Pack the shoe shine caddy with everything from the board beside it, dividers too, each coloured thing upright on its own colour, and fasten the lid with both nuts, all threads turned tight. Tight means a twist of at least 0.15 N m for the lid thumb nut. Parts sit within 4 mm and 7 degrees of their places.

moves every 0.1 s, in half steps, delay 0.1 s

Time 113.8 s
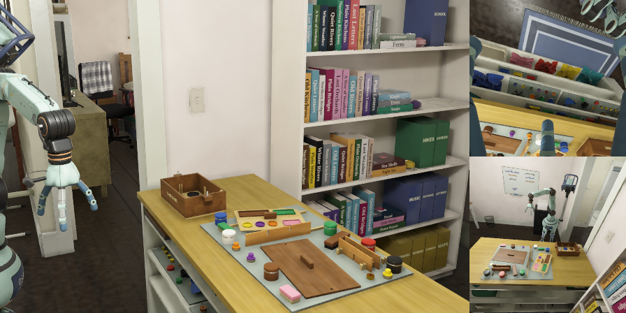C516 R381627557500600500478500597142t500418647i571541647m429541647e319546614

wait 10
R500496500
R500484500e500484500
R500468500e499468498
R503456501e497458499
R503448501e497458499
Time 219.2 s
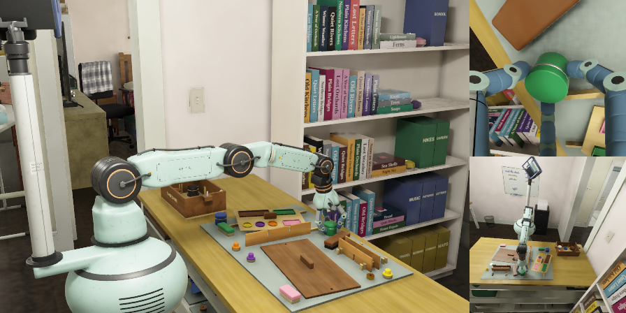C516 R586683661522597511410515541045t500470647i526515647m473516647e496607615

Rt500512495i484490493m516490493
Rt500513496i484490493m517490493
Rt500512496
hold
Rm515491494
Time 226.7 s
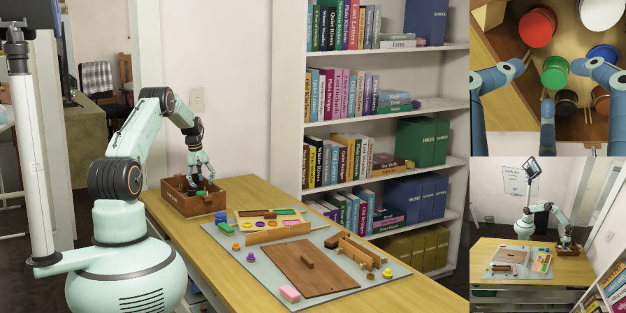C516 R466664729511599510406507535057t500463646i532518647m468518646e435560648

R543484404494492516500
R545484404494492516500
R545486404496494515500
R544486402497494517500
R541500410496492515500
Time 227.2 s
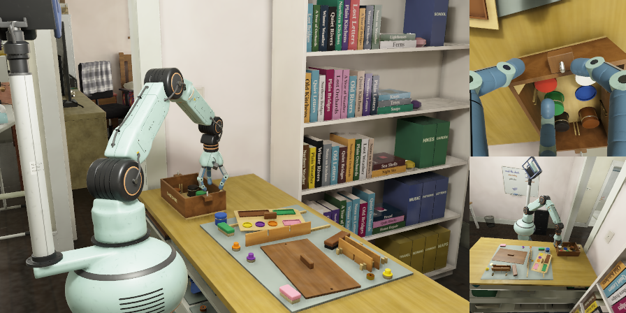C516 R477659703497600507404495528058t500463646i532518647m468518646e444547635

R537518420495494513500
R525538443496496511500
R515554465498496505500
R509560481
R503554492
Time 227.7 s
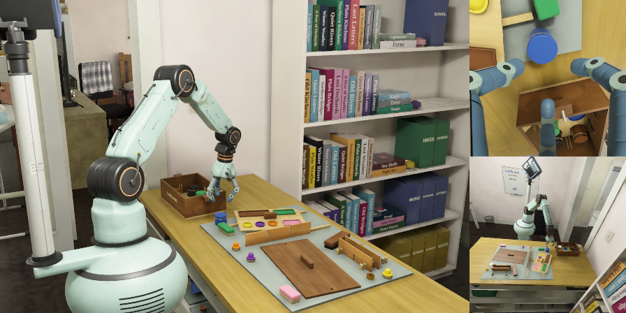C516 R484668686487599504404486523058t500463646i532518647m468518646e452549634

R500534500
hold
R500500500
hold
R500502500
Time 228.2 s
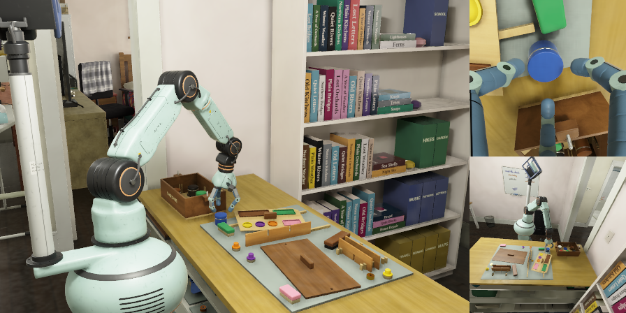C516 R484674685487599504404487523058t500463646i532518647m468518646e453552635

R501514502
R500532500
R500540500
R500540500
R500526500
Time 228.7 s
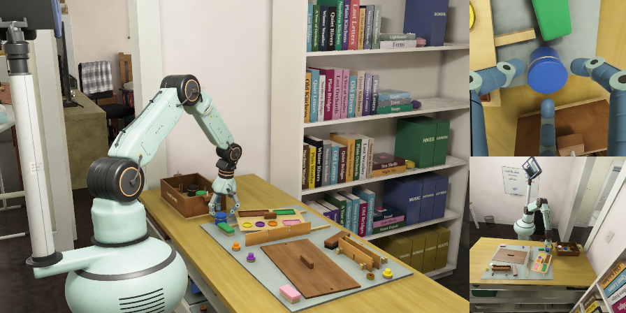C516 R485682686487599504404487523058t500463646i532518647m468518646e454556638

hold
hold
Rt500503500i497498500m503498500
Rt500504500i496497500m504498500
Rt500504500i496497500
Rt500504500i496498500m504498500
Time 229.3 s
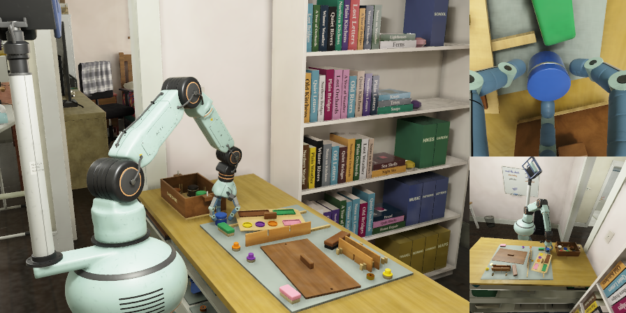C516 R485683686487599504404487523051t500466646i529517647m471517646e455557638

Rt500504500i496498500m504498500
Rt500504500i496498500m504498500
Rt500504500i499500500m499500500
Rt500503499i494497498m505497498
Rt500508497i488493495m511493496
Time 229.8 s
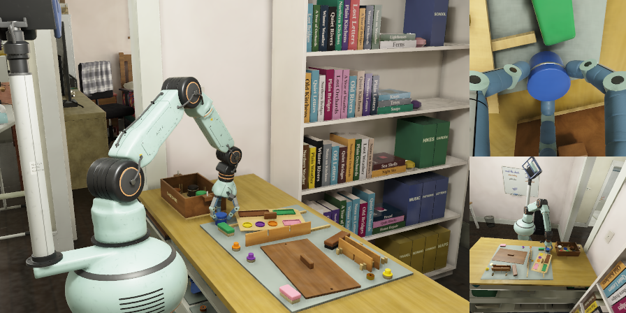C516 R485683686487599504404487523045t500470646i526515647m473516646e455557638

Rt500512495i482489492m518490493
Ri483490493
Rt500511496
Rm516492494
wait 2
R500468500
R499434503
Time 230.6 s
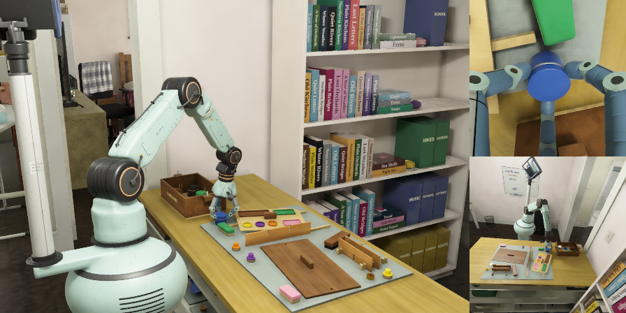C516 R485681686487599504404487523042t500471646i525515646m475515646e454556637

R496412506500498500500
R490404513500494500500
R480408529500488500500
R467418545500482500500
R451442563500476500500
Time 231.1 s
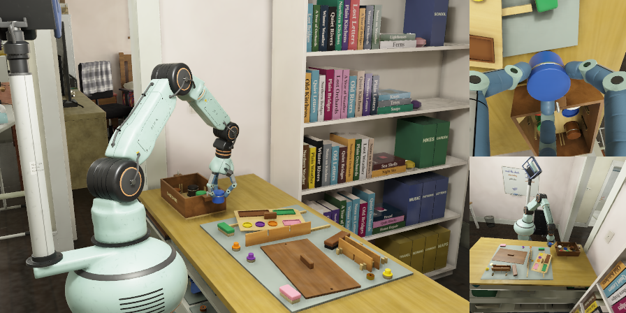C516 R480657692487599503402487515042t500471646i525515646m475515646e446545632

R441464579500470500500
R437490585500466500500
R434508588500464500500
R432522589500466500500
R433526586502466499500
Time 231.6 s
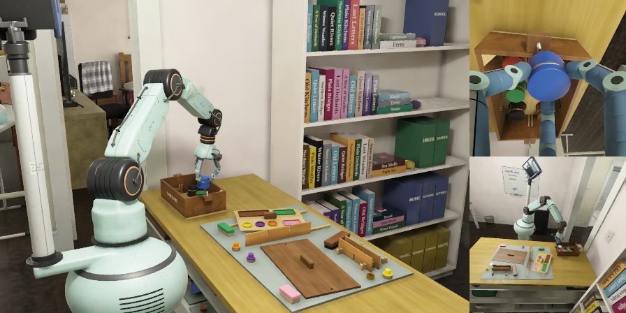C516 R463654714488599499402488484042t500471646i525515646m475515646e439555644

R436528583502466499500
R436532583501466502500
R442544572501472502500
R453554556503478501500
R465560535503484501500
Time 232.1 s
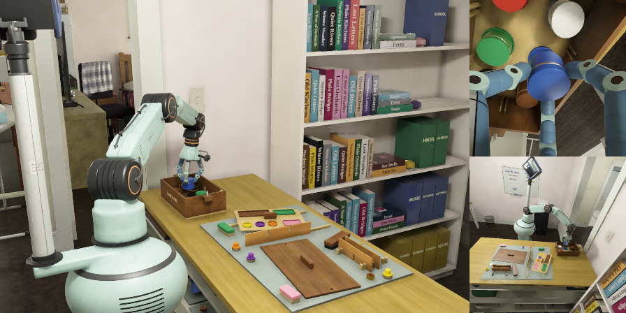C516 R446666735488599495411487456042t500471646i525515646m475515646e433577657

R476564519502490499500
R485562506
R491554500
R497530499
R499510498
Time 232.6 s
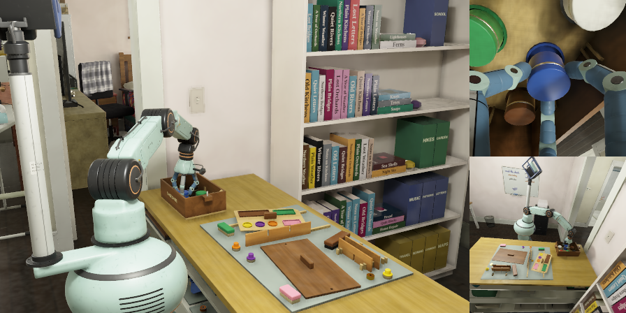C516 R443679736489599495412488454042t500471646i525515646m475515646e431587660

hold
Rm517493493
hold
R500500500
R500504500
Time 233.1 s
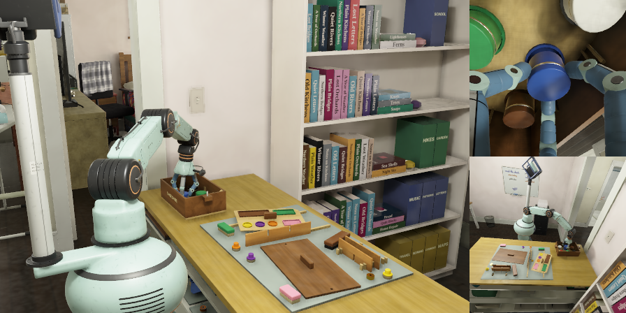C516 R443679736489599496412488454042t500471646i526514646m475515646e431587660

R500508500
R500510500
R500510500
R500510500
R500508500
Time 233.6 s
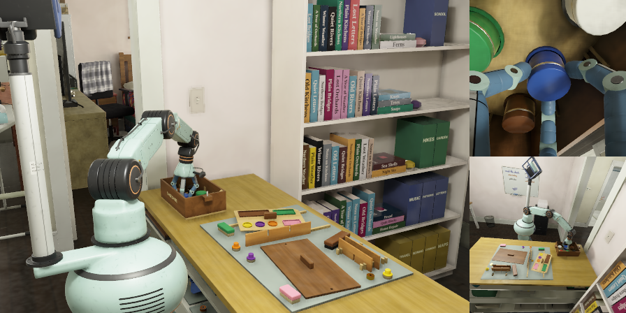C516 R443682736489599496412488454042t500471646i526514646m475515646e431588660

hold
hold
Rt500509497i485493494m513493495
Rt500504499i494497498m506497498
Rt500499500i501500500m499500500
Rt500498500i502501500m498501500
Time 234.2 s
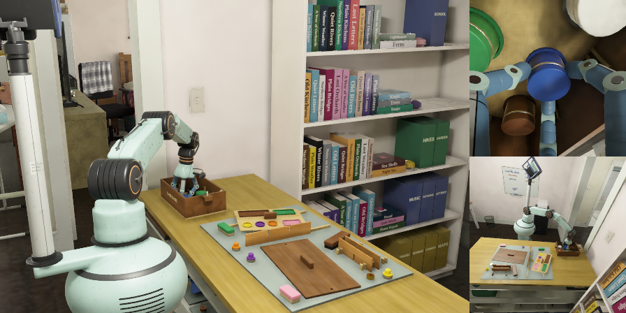C516 R443682736489599495412488454046t500469646i527515646m473516646e431589660

Rm499501500
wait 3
R504472500
R510442502
R520420496500506500500i501500500
R533418485498512501500t500504500i495498500m504497500
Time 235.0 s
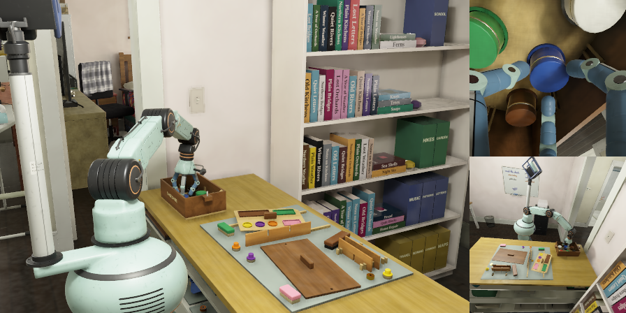C516 R445672736489599496411488455047t500469646i528515646m473516646e432582659

R551432471497520499500t500501500i498500500m500499500
R566448456496526500500t500504499i493497498m506496498
R571472444496532500500t500503500i496498500m503498500
R574490439495534498500t500503501m503498501
R574502439495534498500t500502501i498499501
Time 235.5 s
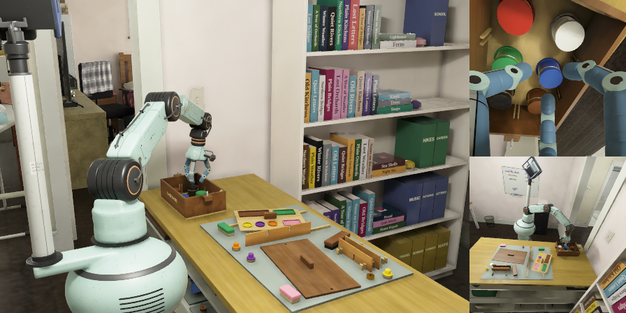C516 R462660724488599496403488480036t500474646i522513646m477513646e440567651

R574506439495534498500t500503501i497498501m503498501
R575506438495536498500t500505500i496498500m504497500
R574506439495536498500t500503499i497498499m504498499
R573506437495534498500t500508497i490494495m511494495
R573508437495534498500t500503499i496498498m504498498
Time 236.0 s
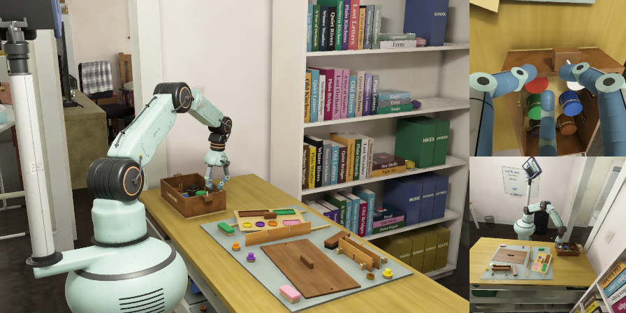C516 R480662709488599496401489510027t500478646i518511646m481511646e449561643

R573508437495534498500t500506498i492495497m508495497
R574508439495534498500t500496502i505503503m496502503
R575506438495536498500t500497502i505503503
R574506439495536498500i506503503
R572506440495534498500m497502501
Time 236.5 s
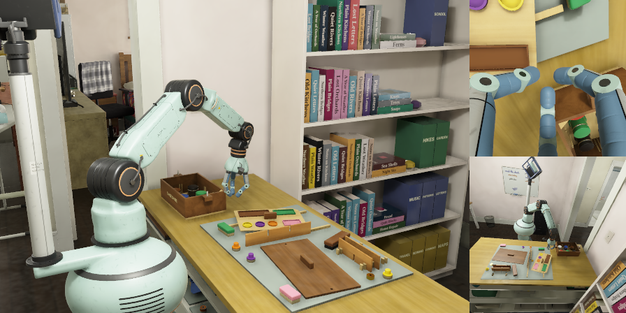C516 R501664691488599495410491542023t500479646i517510646m484509646e460559636

R573508437495534498500
R575508436495534498500
R574508439495534498500
R574506439495534498500
R574506439497534497500
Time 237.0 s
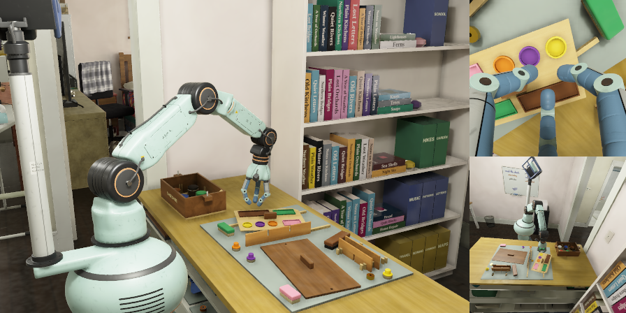C516 R523666673487599495430495572026t500479647i518510647m482511647e471562628

R574508439497536497500
R572508440495536498500
R568508441495532498500
R564510447495530498500
R545524463497522497500
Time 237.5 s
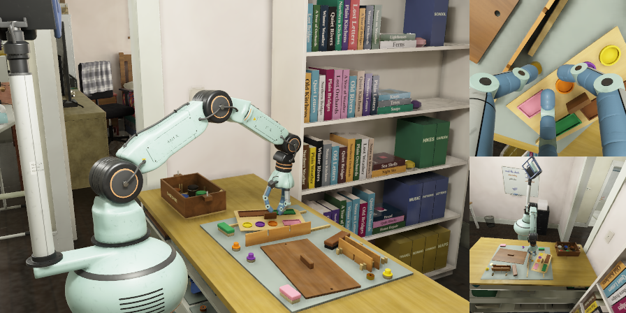C516 R540668658487599495454498589026t500479647i518510647m482511647e483568620

R524534481499510498500
R509526491499504498500
hold
hold
hold
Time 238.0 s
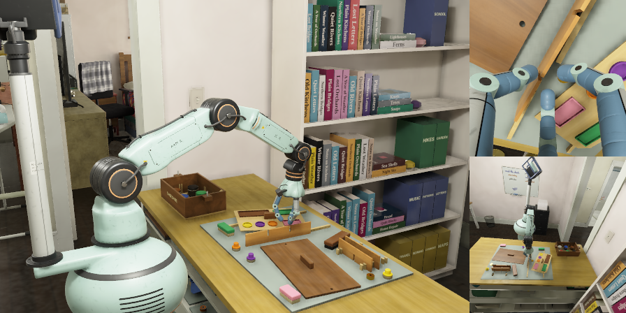C516 R545673654488599495461500592026t500479647i518510647m482511647e485571619

R500516500
R500532500
R501538502
R501534502
R500520500
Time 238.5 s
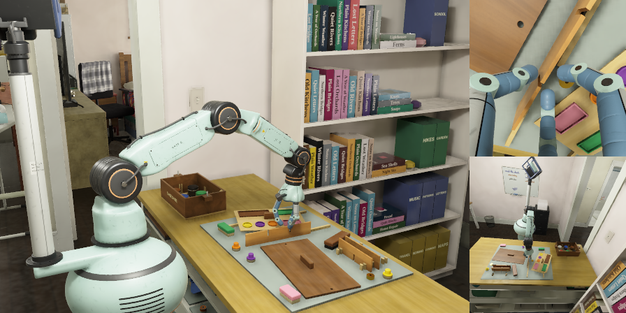C516 R545679654488599495461500592026t500479647i518510647m482511647e486576620

R499508498
hold
R500500500t500505500i495498500m505497500
hold
Rt500506500i495497500
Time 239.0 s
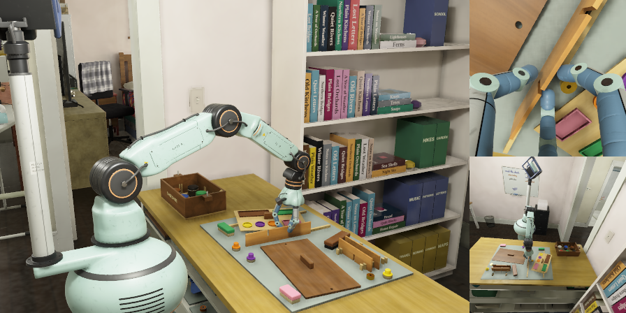C516 R545681654488599495461500592022t500481647i516510647m483510647e487576620

Rt500505500i495497500m505497500
Rt500505500i495497500m505497500
Rt500505500i495497500m505497500
Rt500506500i495497500m505497500
Rt500502499i498498499m502499499
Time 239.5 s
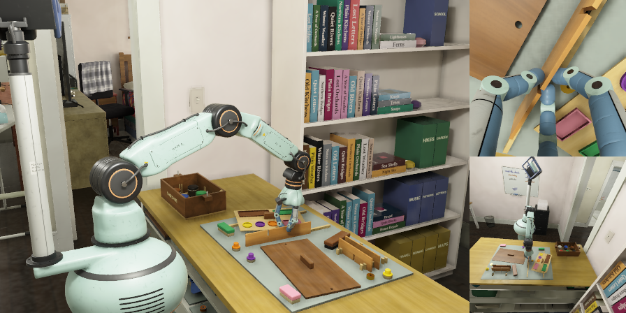C516 R545681654488599495461500592008t500488648i510506648m490506648e487576620

Rt500509494i489493492m512493492
Rt500516489i480487484m521487484
Rt500522486i476485480m525484479
Ri479485483m521485483
Rm520485484
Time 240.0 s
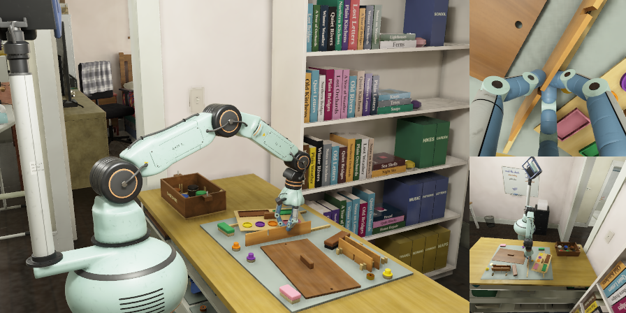C516 R545681654488599495461500592001t500490646i506505645m495505645e487576620

hold
hold
R498468501
R495434504500502500500
R488414512500506500500t500520488i478486482m521486482
R475414522500510500500
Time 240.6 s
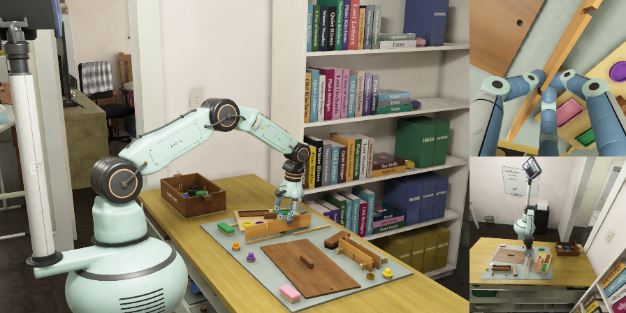C516 R544670655488599495463500593001t500490646i506505645m495505645e484569620

R457420541500518500500
R440438557498526501500
R426460570498532501500
R421478572500534500500
R420486575500536500500
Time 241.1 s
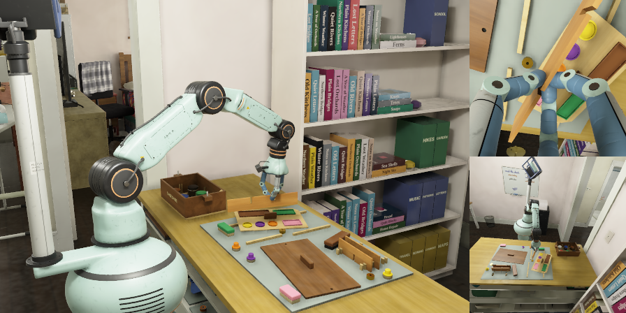C516 R527655671488599498487500599001t500490646i506505645m495505645e471557624

R420490575500536500500
R418492576500534500500
R418490576500534500500
R419490573501534502500
R419490573501536502500
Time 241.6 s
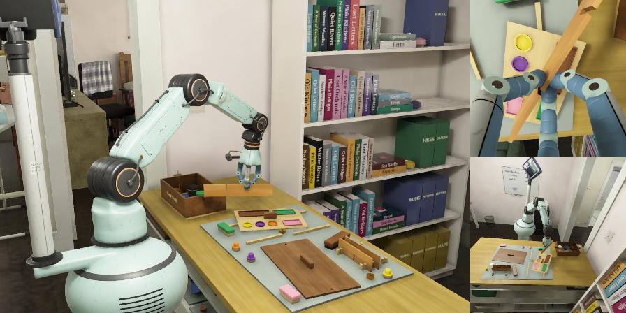C516 R505653691488599502520501598001t500490646i506505645m495505645e459554632

R420490575501536502500
R419488578503536501500
R420490575501534502500
R421490572501534502500
R421492572501534502500
